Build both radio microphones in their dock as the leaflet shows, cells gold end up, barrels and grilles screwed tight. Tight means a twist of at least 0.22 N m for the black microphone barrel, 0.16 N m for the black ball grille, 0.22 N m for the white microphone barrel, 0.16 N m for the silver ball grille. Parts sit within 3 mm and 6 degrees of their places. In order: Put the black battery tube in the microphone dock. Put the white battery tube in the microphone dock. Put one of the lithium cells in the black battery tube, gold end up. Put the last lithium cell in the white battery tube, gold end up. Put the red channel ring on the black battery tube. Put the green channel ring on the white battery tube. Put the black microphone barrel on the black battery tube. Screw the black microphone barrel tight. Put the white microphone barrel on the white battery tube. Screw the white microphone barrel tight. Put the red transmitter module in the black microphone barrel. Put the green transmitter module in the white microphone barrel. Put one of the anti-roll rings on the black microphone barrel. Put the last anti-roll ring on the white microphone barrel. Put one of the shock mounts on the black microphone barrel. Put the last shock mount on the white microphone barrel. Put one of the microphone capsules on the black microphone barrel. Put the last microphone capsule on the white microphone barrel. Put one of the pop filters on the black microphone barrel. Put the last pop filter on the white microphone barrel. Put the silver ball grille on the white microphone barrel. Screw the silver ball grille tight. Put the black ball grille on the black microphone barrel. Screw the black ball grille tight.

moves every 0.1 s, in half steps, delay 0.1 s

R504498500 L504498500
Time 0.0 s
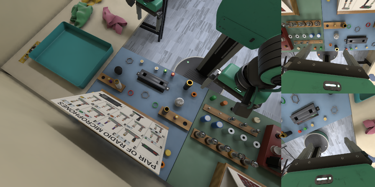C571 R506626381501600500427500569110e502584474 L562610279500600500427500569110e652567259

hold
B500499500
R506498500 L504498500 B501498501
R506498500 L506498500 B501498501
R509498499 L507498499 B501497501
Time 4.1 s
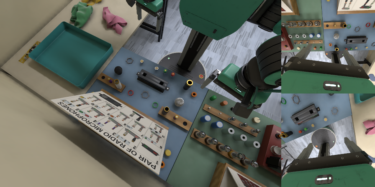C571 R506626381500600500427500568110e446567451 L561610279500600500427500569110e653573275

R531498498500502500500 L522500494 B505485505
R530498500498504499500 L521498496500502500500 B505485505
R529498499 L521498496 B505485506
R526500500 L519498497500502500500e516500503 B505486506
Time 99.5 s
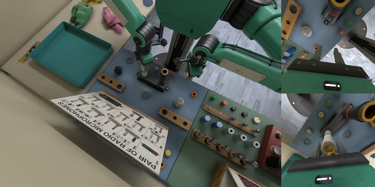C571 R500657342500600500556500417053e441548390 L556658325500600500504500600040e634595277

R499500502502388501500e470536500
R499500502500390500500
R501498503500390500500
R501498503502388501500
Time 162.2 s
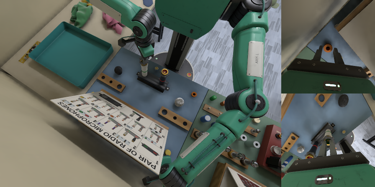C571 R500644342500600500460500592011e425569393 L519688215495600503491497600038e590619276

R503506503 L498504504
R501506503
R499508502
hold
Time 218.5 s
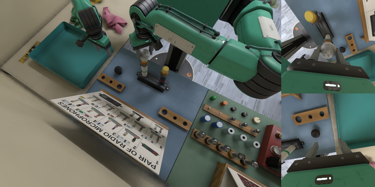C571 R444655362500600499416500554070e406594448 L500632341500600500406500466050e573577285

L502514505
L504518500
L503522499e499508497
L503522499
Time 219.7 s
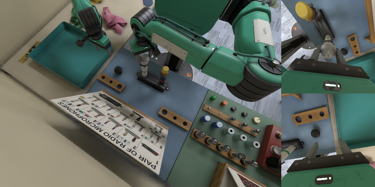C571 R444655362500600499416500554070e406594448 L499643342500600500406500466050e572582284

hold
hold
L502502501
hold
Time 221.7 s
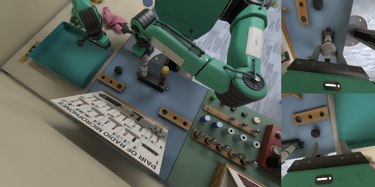C571 R444655363500600499416500554070e406594448 L499644342500600500585500553050e570596282

L504502500498612499500e498514499
L504502502500614500500
L502502501500614500500
L502502501500612500500e501512498
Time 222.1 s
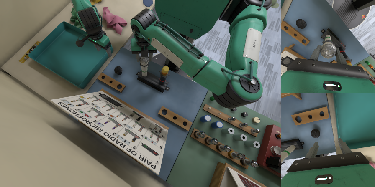C571 R444655362500600499416500554070e406594448 L499644341500600500599500483050e570599282

L504502502500612500500
L504502502500612500500
L504502502500614500500
L504502502498614499500
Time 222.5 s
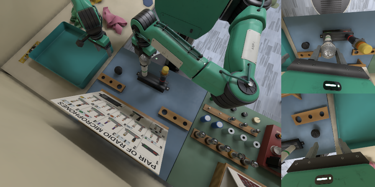C571 R444655362500600499416500554070e406594448 L499644342500600500554500416050e570601282

L504502502498612499500e497506501
L502502501500612500500
L503502499501610498500
L503500499498590499500
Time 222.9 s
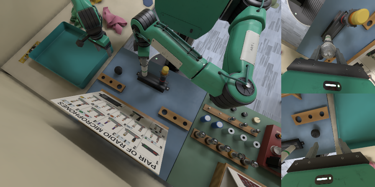C571 R444655363500600499416500554070e406594448 L499644342500600500475500403050e569603282

L504502502498564499515
L502500501500534500500
L502500501
hold
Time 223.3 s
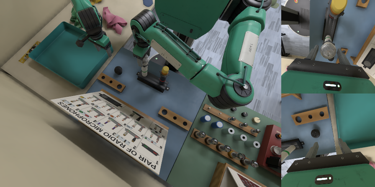C571 R444655362500600499416500554070e406594448 L499644342500600500448500415065e569604282

hold
hold
L504498502500494500500
L504498502499456502500
L502498501499414502500e503488499
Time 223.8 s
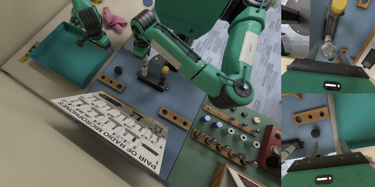C571 R444655362500600499416500554070e406594448 L499644342500600500460500408065e569604282

L503498499500394500500
L503498499500390500500
L502498501499390502500
L502498501499390502500
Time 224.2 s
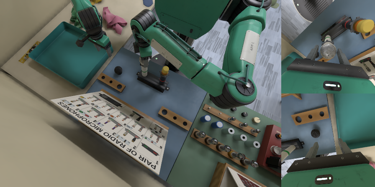C571 R444655362500600499416500554070e406594448 L499644342500600500538500408065e569602282

L504498502500390500500e503488499
L504500502500390500500
L502498501499390502500
L502498501499390502500
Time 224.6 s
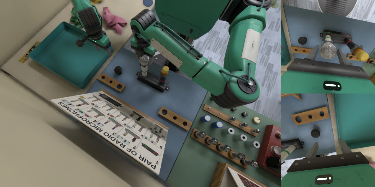C571 R444655362500600499416500554070e406594448 L499644342500600499594500465065e570599282

L504498500501390503500e504486500
L504498500502390501500
L504498502500390500500
L502498501500390500500
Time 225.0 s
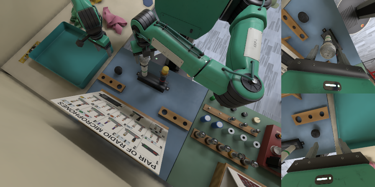C571 R444655362500600499416500554070e406594448 L499644342500600500589500545065e570597282

L502498501499392502500
L503498499499392502500e504484500
Re502492496 L504498502501390503500
L504498502502390501500
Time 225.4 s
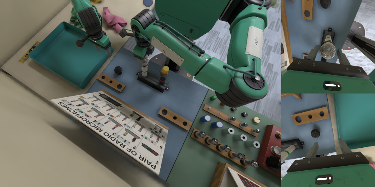C571 R444655362500600499416500554070e406593448 L499644342500600499528501596065e571593282

L504498502502390501500
L502500501500390500500
L502500501500390500500e502482501
L502498501499394502500
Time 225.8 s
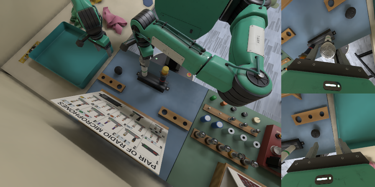C571 R444655362500600499416500554070e406592448 L499644342500600500441500581065e571590283

L504496500499414502500
L504500500502438501500
L502498501502466501500
L502498501
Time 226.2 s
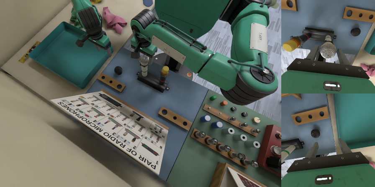C571 R444655362500600499416500554070e406592448 L499644342500600500415500552065e571588283

hold
L502498501500502500460
L502498501500500500460
L504498502499500502460
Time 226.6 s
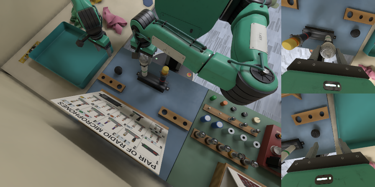C571 R444655362500600499416500554070e406592448 L499644342500600500415500552051e571588283

L504500500499500502490
L503500499500500500490
L502498501500500500490
hold
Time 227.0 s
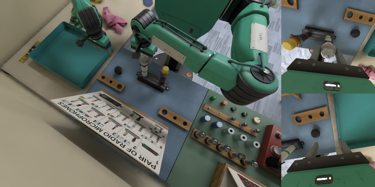C571 R444655362500600499416500554070e406592448 L499644342500600500415500552050e571588283

hold
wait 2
L504500502500546500500
L504500502500592500500e498512499
L502500501500608500500
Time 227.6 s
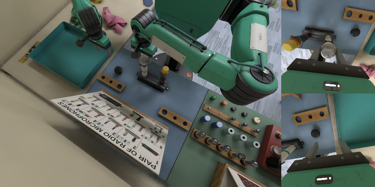C571 R444655363500600499416500554070e406592448 L499644342500600500429500570050e571590283

L503500499499610497500
L502498501498610499500
L502498501498610499500
L503498499498610499500e498510499
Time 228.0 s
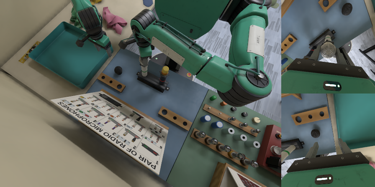C571 R444655362500600499416500554070e406592448 L499644342500600500502500600050e571594282

L504498500498610499500
L504498500498610499500
L502498501498610499500
L502498501500610500500
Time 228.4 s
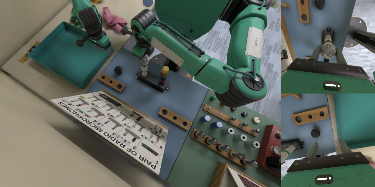C571 R444655362500600499416500554070e406592448 L499644342500600500575500566050e570597282

L502498501500610500500e501508498
L502498501500610500500
L502498501500610500500
L504498502500610500500
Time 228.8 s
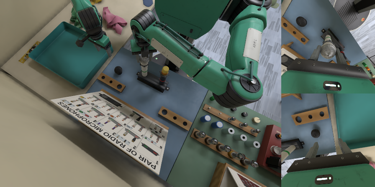C571 R444655362500600499416500554070e406592448 L499644341500600500600500490050e570599282

L504498502500610500500
L504498502500610500500e500506500
L504498502500610500500
L504498502500610500500
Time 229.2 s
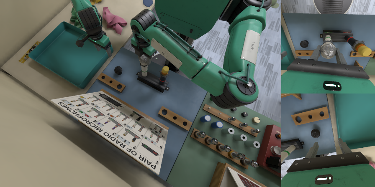C571 R444655363500600499416500554070e406593448 L499644342500600500552500415050e570601282

R502498501 L502498501500610500500
L502498501500610500500
L502498501500606500500
L504498502498586499500e497502501
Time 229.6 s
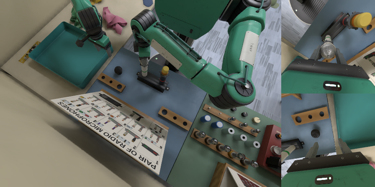C571 R444655363500600499416500554070e406593448 L499644342500600500484500401050e569604282

L504498502498562499514
L502498501500534500500
hold
hold
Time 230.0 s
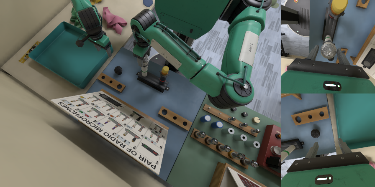C571 R444655363500600499416500554070e406592448 L499644342500600500447500415064e569604282

hold
hold
L504498500500492500500
L504498500500454500500
L504498502499414502500
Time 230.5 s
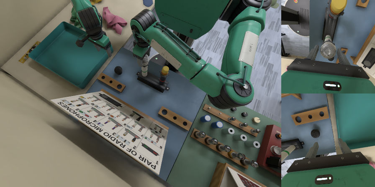C571 R444655363500600499416500554070e406592448 L499644341500600500453500412064e569604282

L502498501499394502500e503488499
L502498501499390502500
L502498501500390500500
L504500502500392500500
